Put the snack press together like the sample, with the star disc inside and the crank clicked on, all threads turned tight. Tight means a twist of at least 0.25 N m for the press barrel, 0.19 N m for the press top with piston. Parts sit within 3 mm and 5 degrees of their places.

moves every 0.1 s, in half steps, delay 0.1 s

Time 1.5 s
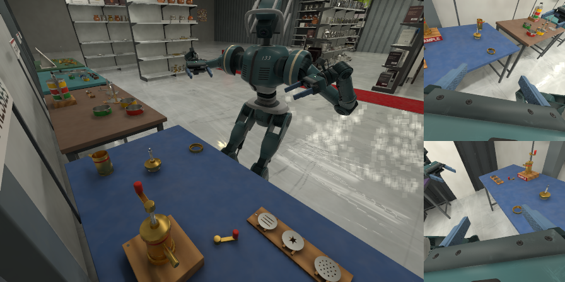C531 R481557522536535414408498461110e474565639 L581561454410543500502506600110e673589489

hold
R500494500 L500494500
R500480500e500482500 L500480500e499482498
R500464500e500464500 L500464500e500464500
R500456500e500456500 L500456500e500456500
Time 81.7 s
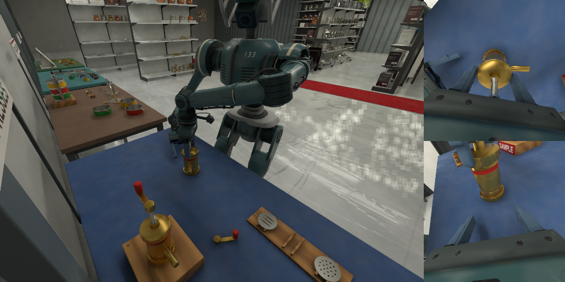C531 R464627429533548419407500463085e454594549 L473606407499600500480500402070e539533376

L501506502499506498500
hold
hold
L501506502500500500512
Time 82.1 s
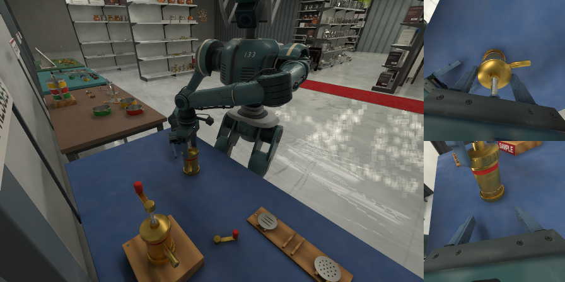C531 R464627429533548419407500463085e454594549 L473606407500600500469500405070e539533376

hold
hold
hold
L500498500497498499500
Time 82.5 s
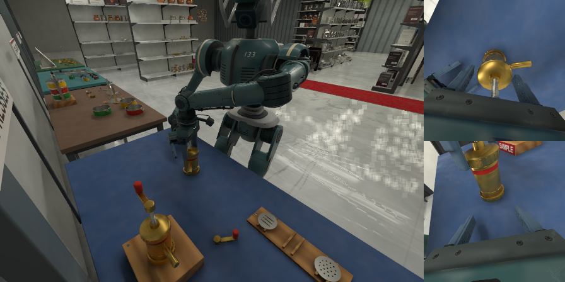C531 R464627429533548419407500463085e454594549 L473607407500600500469500405082e539533376

L500498500497484499500
L499496498500464500500
L499496498501434502500
L500498500500406500500
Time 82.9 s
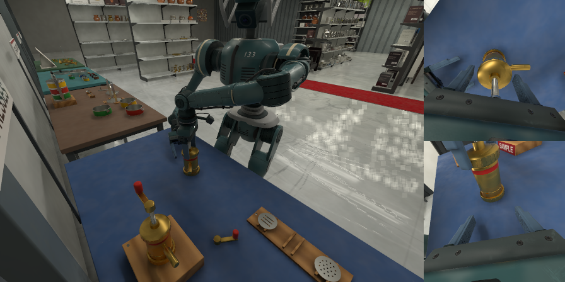C531 R464627429533548419407500463085e454594549 L473606407500600500488500401082e538533376

L501500502500394500500
L500500500498392501500
L499502498498392501500e498494501
L500502500498392501500
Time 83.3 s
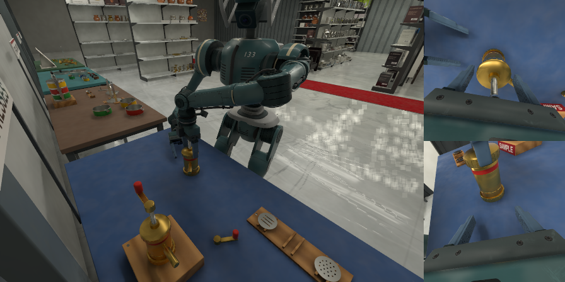C531 R464627429533548419407500463085e454594549 L473606407500600500562500422082e538533376

L500500500499390503500
L500500500499390503500
L500500500500392500500
L500500500500392500500e497496502
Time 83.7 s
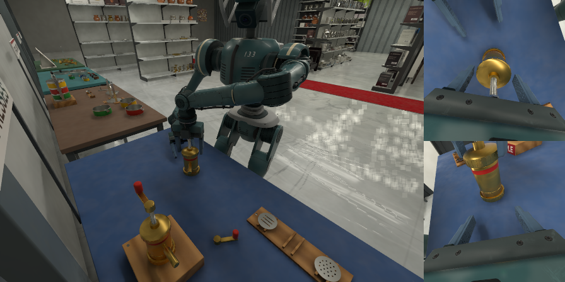C531 R464627429533548419407500463085e454594549 L473606407500600500600500492082e538532376

L500500500498392501500
L500500500498390501500
L500500500498392501500
L500500500499392503500
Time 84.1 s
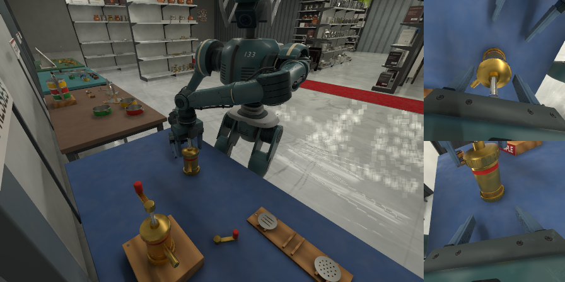C531 R464627429533548419407500463085e454594549 L473606407500600500574500567082e538532376

L500500500499390503500e498494501
L502500499500390500500
L500500500500392500500
L500500500498392501500
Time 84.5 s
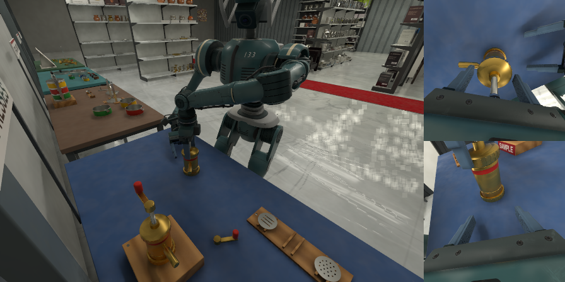C531 R464627429533548419407500463085e454594549 L473606407500600500501500600082e538531376

L500500500498392501500
L500500500498392501500
L500500500498392501500e497494502
L500500500499390503500
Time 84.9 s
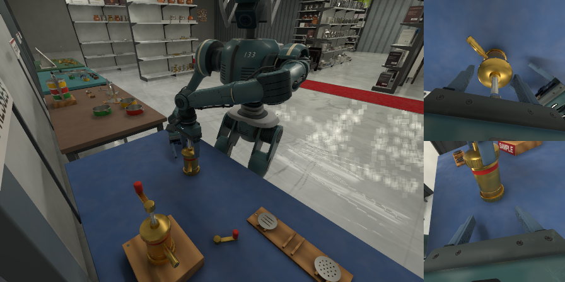C531 R464627429533548419407500463085e454594549 L473606407500600499428500569082e538531376

L500500500501392502500
L500500500500390500500
L500500500500390500500
L500500500498392501500e497492502
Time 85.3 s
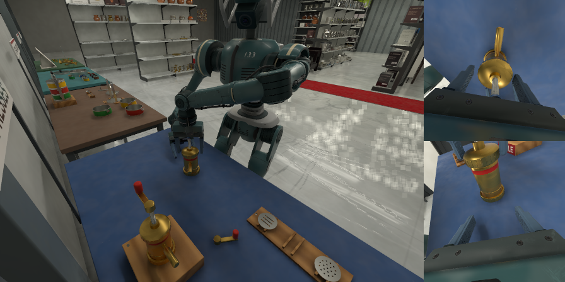C531 R464627429533548419407500463085e454594549 L473606407500600500400500494082e538531376

L500500500498392501500
L500500500500398500500
L500500500500436500500
hold
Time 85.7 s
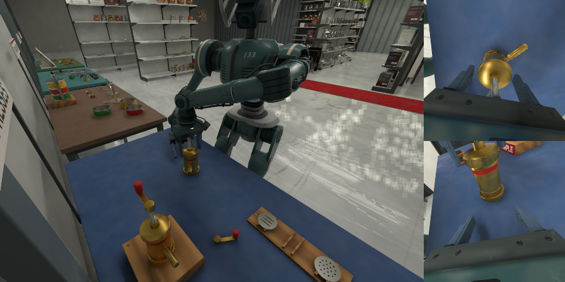C531 R464627429533548419407500463085e454594549 L473606407500600500431500427082e538530377

hold
L500500500500500500500
hold
hold
L500502500500500500479
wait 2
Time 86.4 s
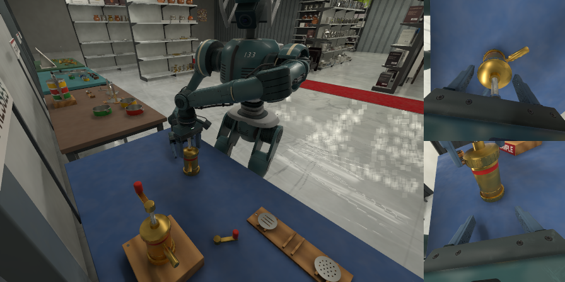C531 R464627429533548419407500463085e454594549 L473606407500600500434500425080e538530377

hold
L501500502500504500500
L501504502500518500500
L500508500500536500500
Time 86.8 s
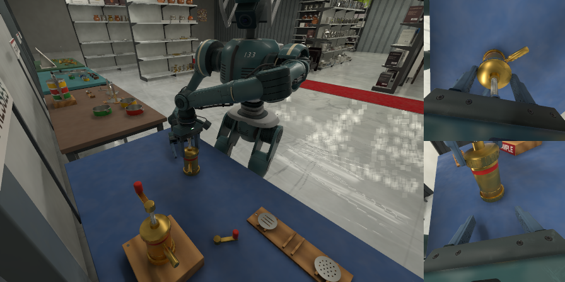C531 R464627429533548419407500463085e454594549 L473606407500600500434500425070e538530377

L502510499502566499500
L502510499502594499500
L502510499501606497500
L503510501501610497500
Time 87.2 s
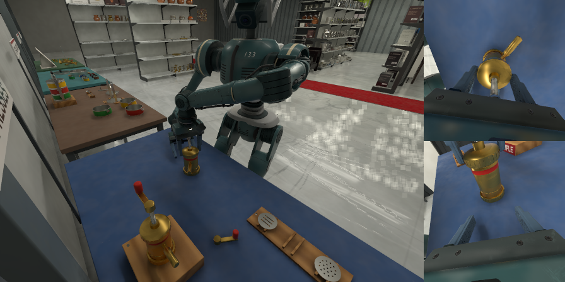C531 R464627429533548419407500463085e454594549 L473606407499600500407499463070e538531377

L503508501501610497500e498500501
L503508501501610497500
L503508501501610497500
L504508499501610497500
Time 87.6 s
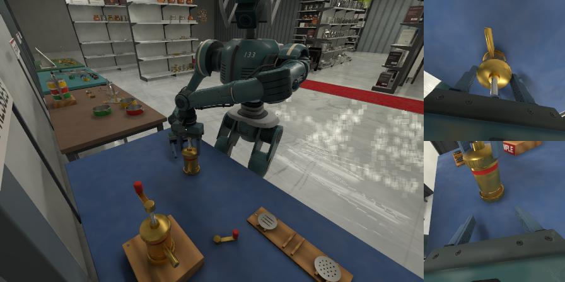C531 R464627429533548419407500463085e454594549 L473606407499600500410499543070e538531376

L504508499499610496500
L504508499499610496500
L504508499499610496500
L504508499498610497500
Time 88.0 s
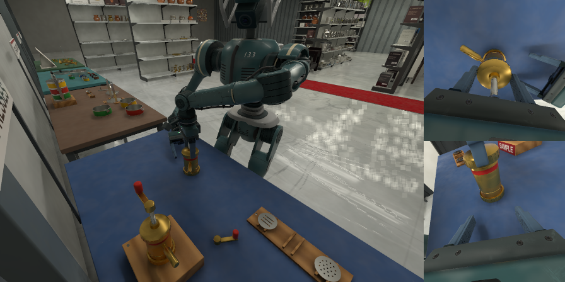C531 R464627429533548419407500463085e454594549 L473606407499600500469499595070e538532376

L503508498499610498500
L503508498499610498500
L503508498499610498500e498500501
L503508498499610498500e498496501
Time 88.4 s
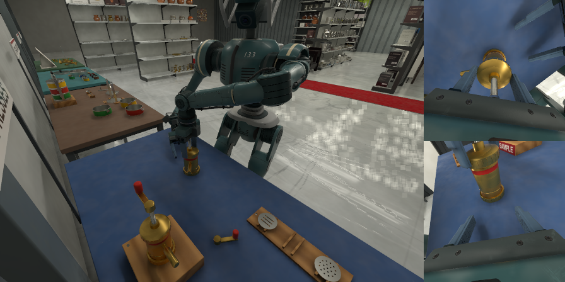C531 R464627429533548419407500463085e454594549 L473606407499600500548500588070e538532376

L503506498499610498500
L503506498498610497500
L503506498501610497500
L502506496501610497500
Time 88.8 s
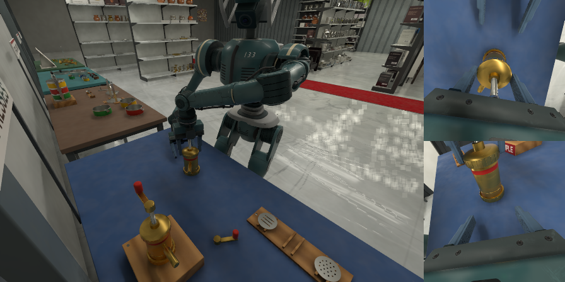C531 R464627429533548419407500463085e454594549 L473606408499600500597501524070e538532376

L502506496501610497500
L502506499501610497500
L502506499499610496500
L500506500499610496500
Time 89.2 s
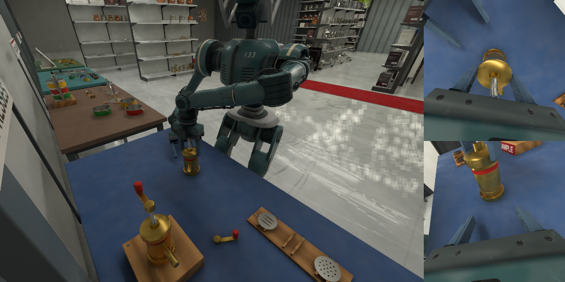C531 R464627429533548419407500463085e454594549 L473607407499600500584501446070e539533376

L500506500498610497500
L501506502499610498500
L503506501499610498500e497496502
L501506502499602498500
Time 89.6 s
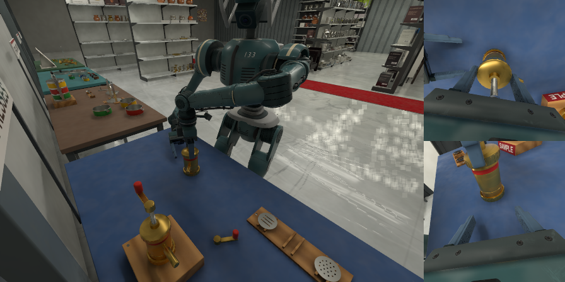C531 R464627429533548419407500463085e454594549 L473607407499600500518500402070e539533376

L501506502499566498500
L501506502499524498500
hold
hold
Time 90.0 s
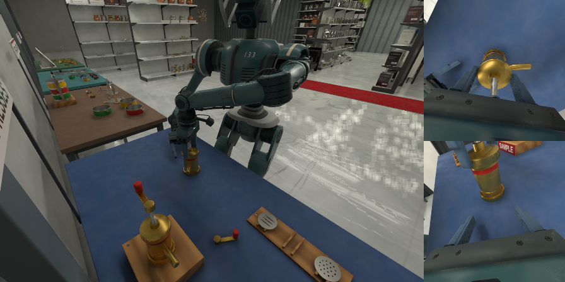C531 R464627429533548419407500463085e454594549 L473607407499600500470500405070e539533376

L501506502499502498513
hold
hold
hold
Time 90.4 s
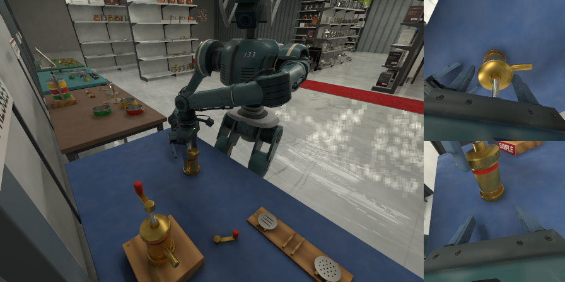C531 R464627429533548419407500463085e454594549 L473607407500600500469500405083e538533376

L499498498500490500500
L499494498500474500500
L499494498498450501500
L499498498498422501500
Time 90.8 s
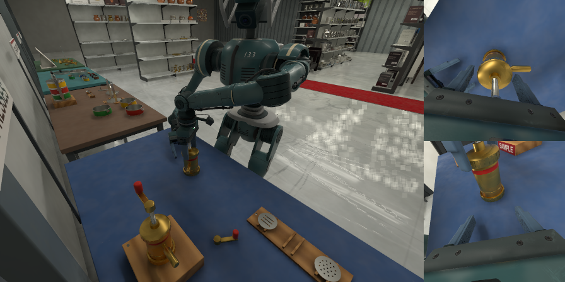C531 R464627429533548419407500463085e454594549 L473607407500600500482500402083e538533376

L500500500498404501500
L500500500501398502500
L500500500501398502500
L500500500498396501500e497492502
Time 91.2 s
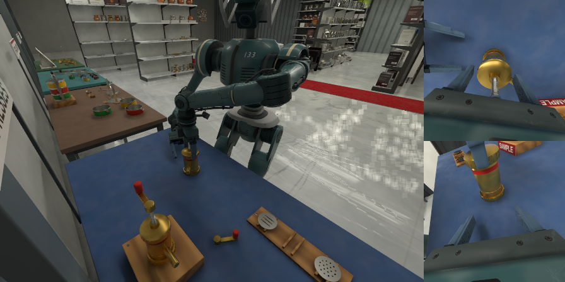C531 R464627429533548419407500463085e454594549 L473607407500600500551500414083e538533376

L500500500498396501500
L500500500500396500500
L502502499500398500500
L500500500498398501500
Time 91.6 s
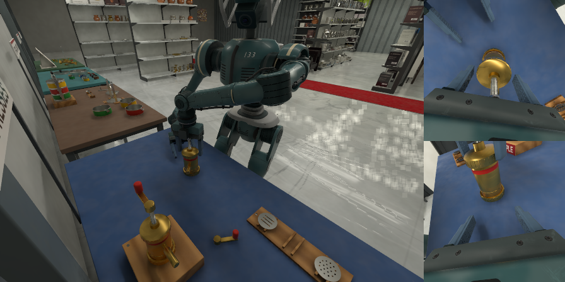C531 R464627429533548419407500463085e454594549 L473607407500600500597500475083e538532376

L501500502498398501500
L500500500499396503500
L500500500499396503500e498492501
L500500500500398500500
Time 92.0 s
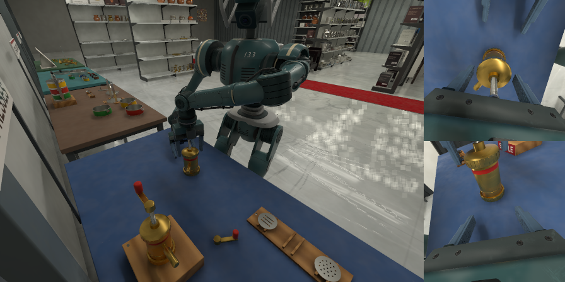C531 R464627429533548419407500463085e454594549 L473607407500600500587501550083e538532376

L500500500500398500500
L500500500498396501500
L500500500498396501500
L500500500498398501500
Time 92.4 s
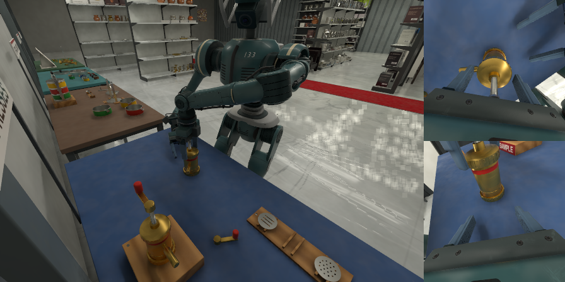C531 R464627429533548419407500463085e454594549 L473607407500600500527500596083e538531376

L500500500500398500500
L500500500501396502500e498494501
L500500500498396501500
L500500500498396501500
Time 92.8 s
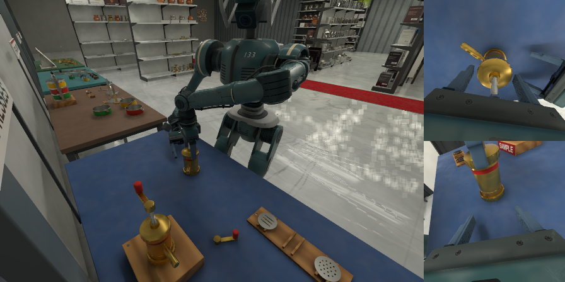C531 R464627429533548419407500463085e454594549 L473607407500600500452500588083e538531376

L500500500498398501500
L500500500500398500500
L500500500500396500500
L500500500498396501500
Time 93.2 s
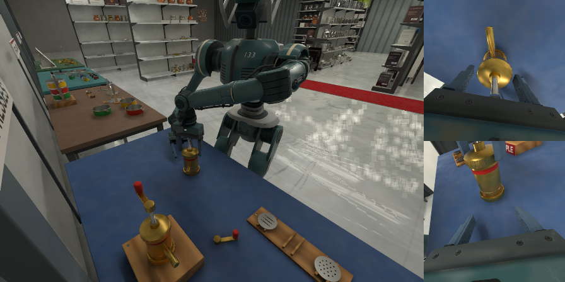C531 R464627429533548419407500463085e454594549 L473606407500600500404500529083e538530377

L500500500498396501500e497492502
L500500500498398501500
L500500500500422500500
L500500500500462500500
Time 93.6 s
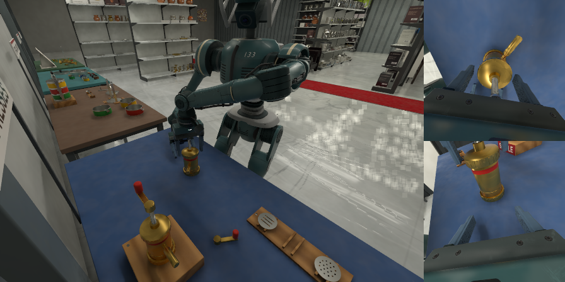C531 R464627429533548419407500463085e454594549 L473607407500600499411500455083e537529377

L500500500500490500500
hold
hold
L500500500500500500478
hold
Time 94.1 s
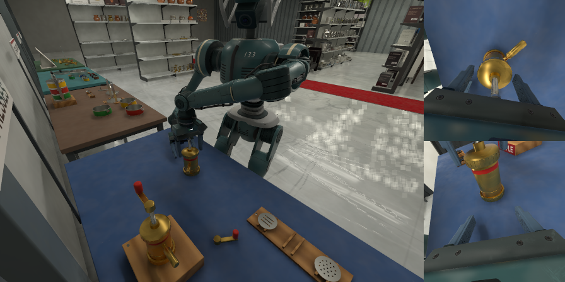C531 R464627429533548419407500463085e454594549 L473606407500600500415500447083e537529377

hold
hold
hold
hold
L500504500500510500500
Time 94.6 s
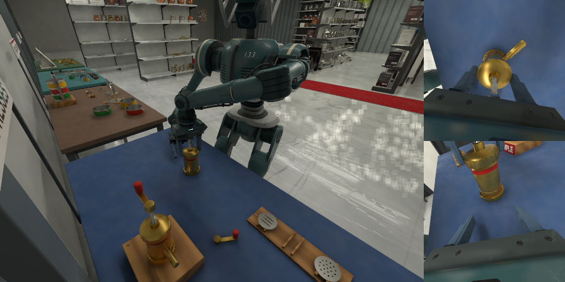C531 R464627429533548419407500463085e454594549 L473606407500600500415500447070e537529377

L500510500500526500500
L500514500500550500500
L500514500502576499500
L500514500502594499500
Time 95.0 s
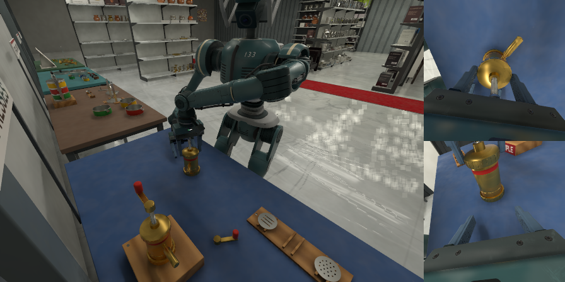C531 R464626429533548419407500463085e454594549 L473606407500600499407500464070e537530377

L500514500502602499500
L500514500502602499500
L500514500501602497500
L502512499501602497500
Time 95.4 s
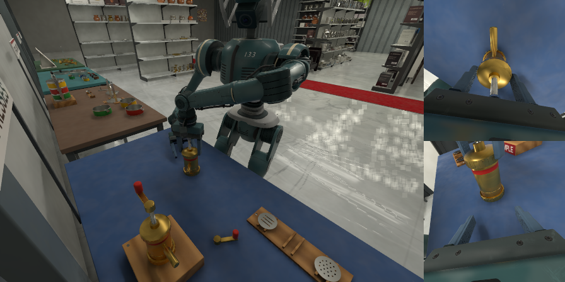C531 R464627429533548419407500463085e454594549 L473607407499600500407499536070e538531377

L502512499501602497500e498502501
L502512499501602497500e497500502
L502512499501602497500
L502512499501602497500
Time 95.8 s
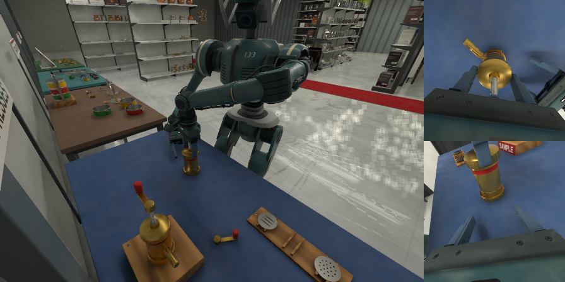C531 R464627429533548419407500463085e454594549 L473607407499600500457500590070e538531377

L502512499501602497500
L502512499501604497500
L503512501501604497500
L503512501502580499500
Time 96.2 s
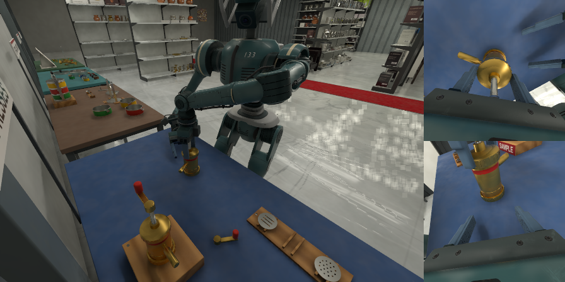C531 R464627429533548419407500463085e454594549 L473607407500600500531500595070e538531377

L503512501502540499500
hold
hold
R509502477500500500508
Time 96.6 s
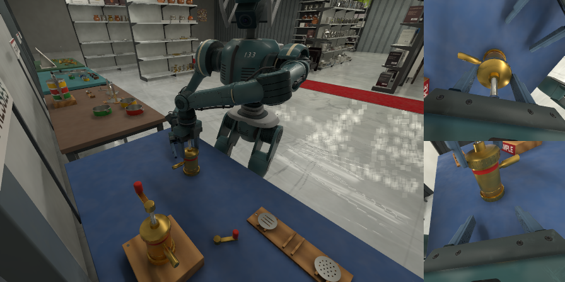C531 R464627429533548419407500463085e454594549 L473607407499600500562501578070e538532376

R516506453
R524508436
R527510429
R526510432
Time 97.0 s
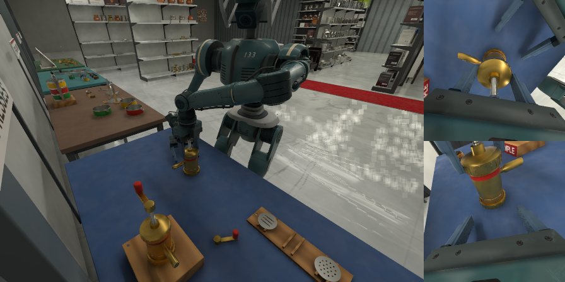C531 R467628421533548418407500463093e456599541 L473607407499600500562501578070e538532376

R523508441
R516504456
R512502468
R506502484
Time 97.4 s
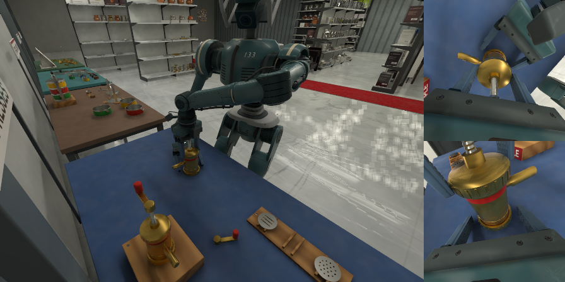C531 R472629408533548419407500463093e460604528 L473607407499600500562501578070e538532376

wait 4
R497502499
hold
hold
R498500501
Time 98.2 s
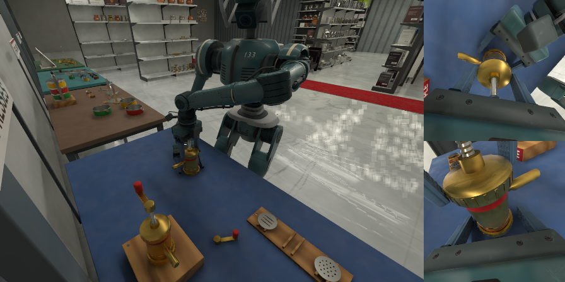C531 R473630406532548419407500463093e460604526 L473607407499600500562501578070e538532376

hold
hold
R500502500500500500470
hold
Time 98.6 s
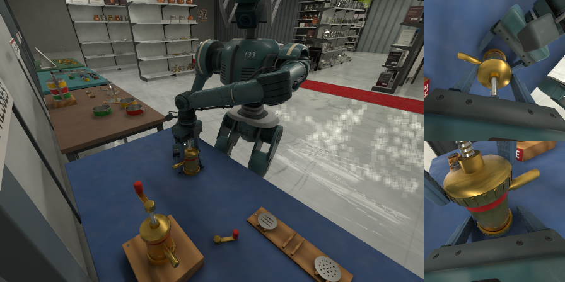C531 R473629406532548419407500463092e460604526 L473607407499600500562501578070e538532376

hold
R499500498
hold
hold
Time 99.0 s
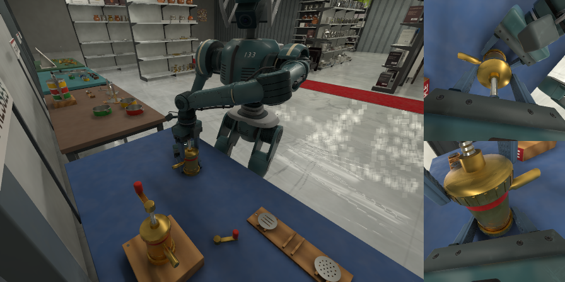C531 R473630406533548419407500463072e460604526 L473607407499600500562501578070e538532376

L503512501499510498500
L503512501501524497500
L503510501501536497500
L503510501502540499500
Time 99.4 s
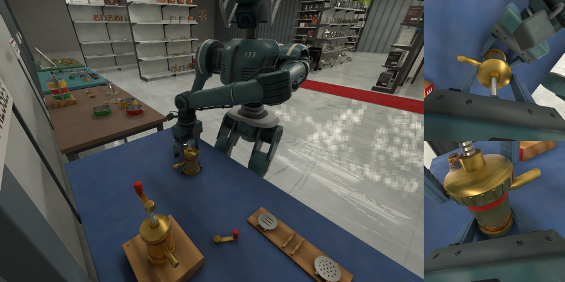C531 R473630406532548419407500463072e460604526 L473607407500600499570501571070e538532377

L503510501502540499500
L503510501501540497500
L503508501501540497500
L503508501502542499500
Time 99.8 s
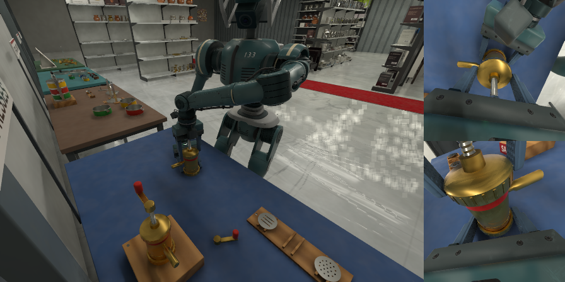C531 R473630406531548418407500464072e461605526 L473607407499600499586501550071e538532376

L503508501502544499500
R500500500 L504506499499546498500
L504506499499538498500
L503506498499522498500
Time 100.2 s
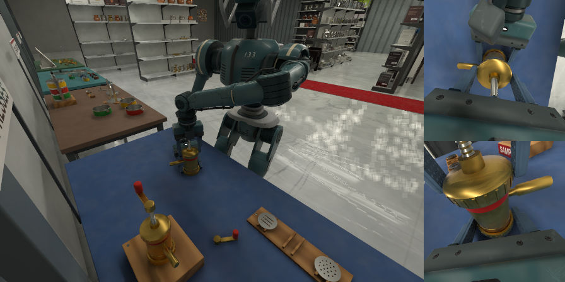C531 R473630405531548418406500465073e462605526 L473607407499600500597501526070e538533376

L503506498
L503506498499508498500
hold
hold
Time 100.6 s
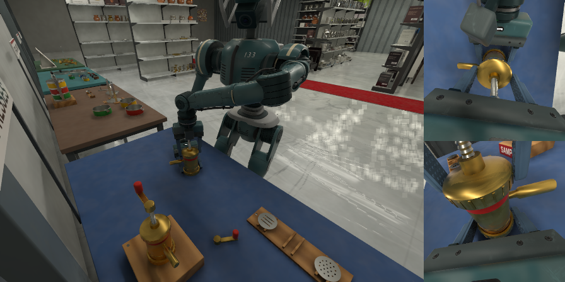C531 R473629405531548418406501465072e461605526 L473607407499600500598501522070e538533376

R497502502501496502513 L503506498499506498520
hold
hold
hold
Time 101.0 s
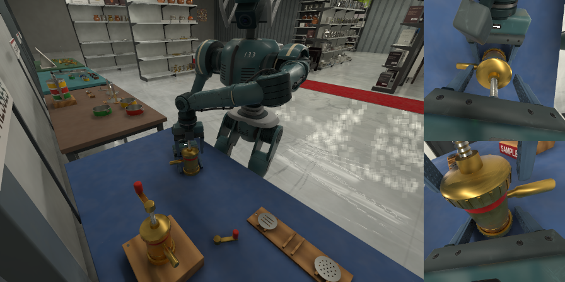C531 R473630406532548418407500464085e461605526 L473608407499600500598501520089e538533376

hold
R500500500
R495498513 L499486498
R486494533 L499462498e504470499
R478492556e482482556 L500436500e504458499
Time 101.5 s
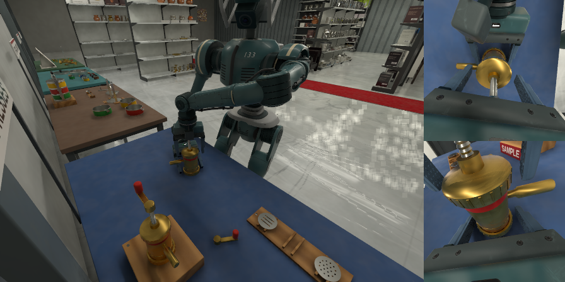C531 R472629407533548419407500463085e460604527 L473607407500600500598501519090e538532376

R473490574 L501416502
R467482580 L500414500
R467476580 L500428500
R470472571 L499452498499482498500
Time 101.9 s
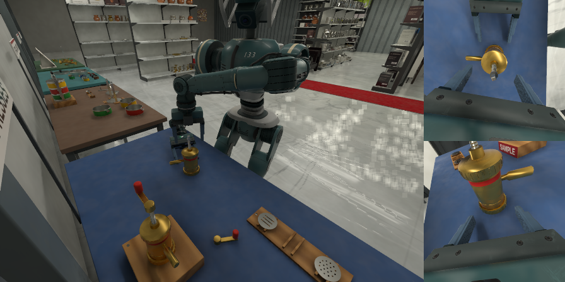C531 R466627422532548419407500463085e455598542 L473590407499600500598501519090e540523376

R477472559 L499478498500448500500
R485480539 L500496500500424500500
R494492516 L502502499500418500500
L505506487501434504500
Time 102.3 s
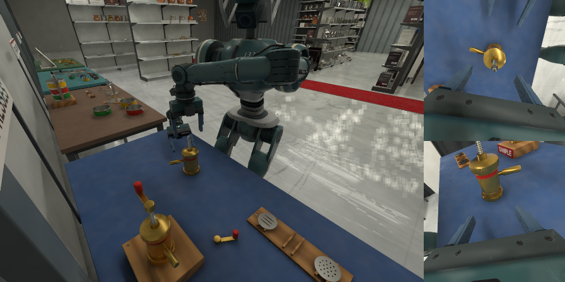C531 R461621434532548419407500463085e450589554 L473584407500600500586500550090e540519377

L514514464499458510500
L523524441500474514500e562504470
L532532426502478521500
L533534417501476523500
